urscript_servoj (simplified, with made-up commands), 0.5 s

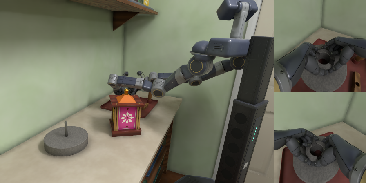R joints -27 61 -50 34 11 -41 93, 632 249 878, 13 60 -79, 98 -21 0, 54, tips 15 0 125, 15 94 125, 7 43 73, -10 40 65, -21 39 59. L joints 12 55 38 41 21 -88 -37, 636 273 878, -13 -60 -79, -98 21 0, 54, tips 15 0 124, 15 -95 125, 6 -44 74, -10 -40 65, -21 -39 59. Torso joints 583. Base. Camera -468 1073 1354, 73 -61 -31, -62 -78 7
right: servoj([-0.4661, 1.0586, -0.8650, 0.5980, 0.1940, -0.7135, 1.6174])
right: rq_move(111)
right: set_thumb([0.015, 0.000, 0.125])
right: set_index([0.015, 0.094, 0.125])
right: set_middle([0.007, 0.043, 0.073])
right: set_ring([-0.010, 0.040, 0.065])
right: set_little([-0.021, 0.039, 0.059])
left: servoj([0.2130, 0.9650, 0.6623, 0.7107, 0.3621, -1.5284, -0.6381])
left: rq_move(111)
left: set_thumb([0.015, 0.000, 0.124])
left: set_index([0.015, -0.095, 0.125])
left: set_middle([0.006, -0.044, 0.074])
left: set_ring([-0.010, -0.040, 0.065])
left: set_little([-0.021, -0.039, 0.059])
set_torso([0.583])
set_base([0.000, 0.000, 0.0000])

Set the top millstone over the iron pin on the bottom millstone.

right: servoj([-0.4562, 1.0505, -0.8636, 0.6284, 0.1869, -0.7115, 1.6221])
right: rq_move(153)
right: set_thumb([0.017, 0.034, 0.123])
right: set_index([0.017, 0.060, 0.124])
right: set_middle([0.007, 0.043, 0.067])
right: set_ring([-0.010, 0.040, 0.059])
right: set_little([-0.020, 0.039, 0.056])
left: servoj([0.2019, 0.9573, 0.6671, 0.7398, 0.3695, -1.5456, -0.6272])
left: rq_move(153)
left: set_thumb([0.017, -0.036, 0.121])
left: set_index([0.017, -0.059, 0.123])
left: set_middle([0.006, -0.044, 0.068])
left: set_ring([-0.010, -0.040, 0.060])
left: set_little([-0.021, -0.040, 0.055])
set_base([0.000, 0.000, -0.0003])
